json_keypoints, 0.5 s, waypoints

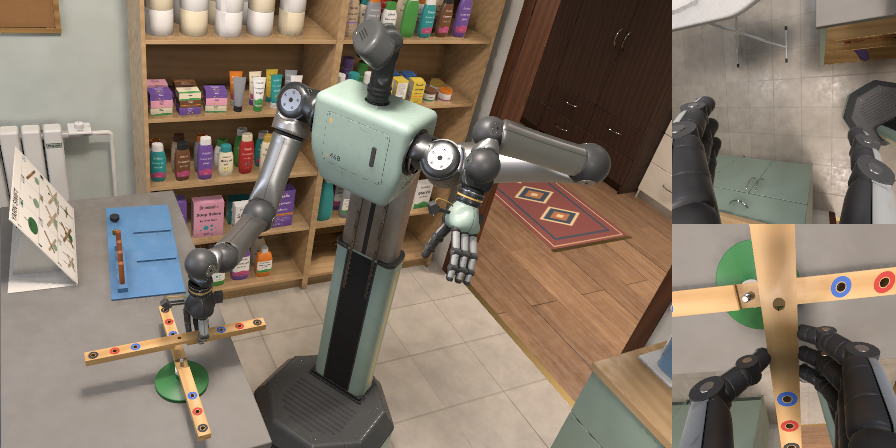R 600 -111 973, 0 0 -100, -54 -84 0, 24, tips 0 -22 144, 23 20 146, 0 20 146, -23 20 146. L 361 392 1350, 42 3 -91, -59 -75 -29, 126, tips 0 76 145, 23 -74 147, 0 -74 147, -23 -74 147. Base. Camera 1455 697 2151, -73 -39 -56, -55 82 14
{"right": {"points": [600.3, -110.9, 1093.5, 611.9, -92.5, 973.4, 587.9, -129.6, 973.5], "thumb": [0.0, -21.7, 144.3], "index": [23.0, 20.3, 146.4], "middle": [0.0, 20.2, 146.3], "ring": [-23.0, 20.0, 146.2]}, "left": {"points": [310.2, 389.1, 1458.4, 317.8, 337.1, 1328.1, 403.6, 447.3, 1371.0], "thumb": [0.0, 75.8, 144.9], "index": [23.0, -74.1, 146.5], "middle": [0.0, -74.1, 146.5], "ring": [-23.0, -74.1, 146.5]}, "base": [0.0, 0.0, 0.000]}

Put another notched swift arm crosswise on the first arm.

{"right": {"points": [614.0, -88.0, 1087.9, 622.1, -76.2, 967.8, 606.5, -101.4, 968.0], "thumb": [0.0, 0.8, 135.2], "index": [23.0, 8.6, 142.8], "middle": [0.0, 7.1, 142.3], "ring": [-23.0, 8.1, 142.3]}, "left": {"points": [309.9, 389.1, 1458.3, 317.6, 337.2, 1328.0, 403.3, 447.4, 1371.1]}}
